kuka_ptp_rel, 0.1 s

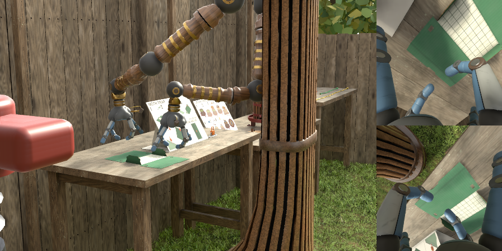R joints 70 -16 -109 93 -19 -95 46, 420 160 87, 8 -1 -100, 98 -16 8, 45, tips 0 -32 163, 146 0 157, 0 33 163, -146 0 157. L joints 18 51 -80 54 55 -80 27, 742 107 87, -9 1 -100, -98 17 9, 46, tips 0 33 163, 147 0 157, -1 -33 163, -146 0 157. Torso joints 616. Base. Camera -731 2265 615, 44 -88 -17, -89 -45 -1

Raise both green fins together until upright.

R: PTP_REL {A1 0.02, A2 -0.09, A3 0.06, A4 -0.08, A5 0.02, A6 -0.17, A7 -0.03}
R: GRIP(45.5)
L: PTP_REL {A1 -0.10, A2 0.03, A3 -0.05, A4 -0.11, A5 -0.16, A6 0.26, A7 -0.18}
